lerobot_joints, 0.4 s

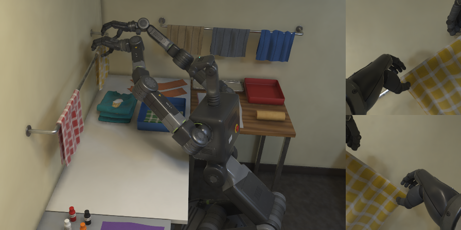R joints 121 19 -63 21 105 -49 -34, 791 -212 433, 60 35 -72, 63 36 69, 40, tips 15 20 124, 21 74 126, 4 74 125, -12 75 121, -28 77 110. L joints 132 -4 -94 49 44 -74 70, 714 -18 434, 67 17 -72, -70 -17 -69, 40, tips 15 -20 124, 21 -74 125, 4 -74 125, -12 -75 121, -28 -77 109. Torso joints 182. Base. Camera -366 1486 1246, 33 -77 -55, -91 -42 4
{"right_j1.pos": 120.7, "right_j2.pos": 18.8, "right_j3.pos": -62.8, "right_j4.pos": 21.1, "right_j5.pos": 105.0, "right_j6.pos": -48.8, "right_j7.pos": -34.3, "right_grip.pos": 41, "right_thumb_x.pos": 15.1, "right_thumb_y.pos": 19.6, "right_thumb_z.pos": 124.4, "right_index_x.pos": 21.0, "right_index_y.pos": 74.3, "right_index_z.pos": 125.8, "right_middle_x.pos": 4.1, "right_middle_y.pos": 74.2, "right_middle_z.pos": 125.4, "right_ring_x.pos": -12.4, "right_ring_y.pos": 75.1, "right_ring_z.pos": 121.2, "right_little_x.pos": -27.5, "right_little_y.pos": 77.0, "right_little_z.pos": 109.5, "left_j1.pos": 132.5, "left_j2.pos": -4.3, "left_j3.pos": -93.7, "left_j4.pos": 49.2, "left_j5.pos": 44.2, "left_j6.pos": -74.4, "left_j7.pos": 69.9, "left_grip.pos": 41, "left_thumb_x.pos": 14.9, "left_thumb_y.pos": -19.5, "left_thumb_z.pos": 124.3, "left_index_x.pos": 21.1, "left_index_y.pos": -74.2, "left_index_z.pos": 125.2, "left_middle_x.pos": 4.1, "left_middle_y.pos": -74.4, "left_middle_z.pos": 125.1, "left_ring_x.pos": -12.4, "left_ring_y.pos": -74.6, "left_ring_z.pos": 121.5, "left_little_x.pos": -27.7, "left_little_y.pos": -76.8, "left_little_z.pos": 109.3, "t1.pos": 182.1, "forward.pos": 0.0, "left.pos": 0.0, "turn_left.pos": 0.0}

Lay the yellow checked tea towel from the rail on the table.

{"right_j1.pos": 120.3, "right_j2.pos": 17.4, "right_j3.pos": -62.1, "right_j4.pos": 18.6, "right_j5.pos": 105.4, "right_j6.pos": -48.4, "right_j7.pos": -36.4, "right_grip.pos": 41, "right_thumb_x.pos": 15.2, "right_thumb_y.pos": 19.4, "right_thumb_z.pos": 124.4, "right_index_x.pos": 21.0, "right_index_y.pos": 74.3, "right_index_z.pos": 125.8, "right_middle_x.pos": 4.1, "right_middle_y.pos": 74.3, "right_middle_z.pos": 125.4, "right_ring_x.pos": -12.4, "right_ring_y.pos": 75.2, "right_ring_z.pos": 121.2, "right_little_x.pos": -27.5, "right_little_y.pos": 77.2, "right_little_z.pos": 109.5, "left_j1.pos": 131.7, "left_j2.pos": -4.0, "left_j3.pos": -94.1, "left_j4.pos": 49.5, "left_j5.pos": 43.4, "left_j6.pos": -73.8, "left_j7.pos": 70.5, "left_grip.pos": 42, "left_thumb_x.pos": 15.0, "left_thumb_y.pos": -19.3, "left_thumb_z.pos": 124.3, "left_index_x.pos": 21.1, "left_index_y.pos": -74.2, "left_index_z.pos": 125.1, "left_middle_x.pos": 4.1, "left_middle_y.pos": -74.4, "left_middle_z.pos": 125.0, "left_ring_x.pos": -12.4, "left_ring_y.pos": -74.6, "left_ring_z.pos": 121.5, "left_little_x.pos": -27.6, "left_little_y.pos": -77.0, "left_little_z.pos": 109.3, "t1.pos": 182.2, "forward.pos": 0.0, "left.pos": -0.1, "turn_left.pos": 0.0}
